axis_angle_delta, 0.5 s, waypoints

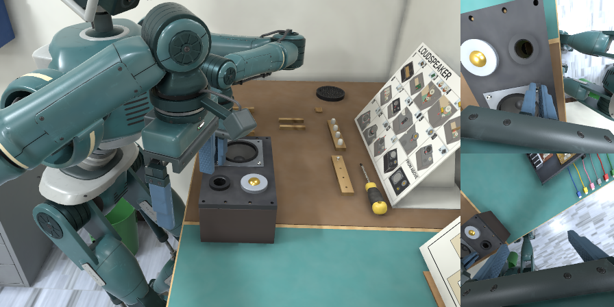R 381 -313 309, 0 0 -100, 0 -100 0, 110. L 286 -2 131, 0 -1 -100, -100 7 0, 8. Base. Camera 591 -676 656, -31 76 -57, 93 38 0

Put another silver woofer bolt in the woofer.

right position: 0.0 0.1 0.0; rotation: -1.00 -0.02 -0.01 0.3
left position: 0.3 0.2 0.1; rotation: 0.01 -0.01 -1.00 61.2; gripper: 0.0
base: 0.0 0.0 0.0
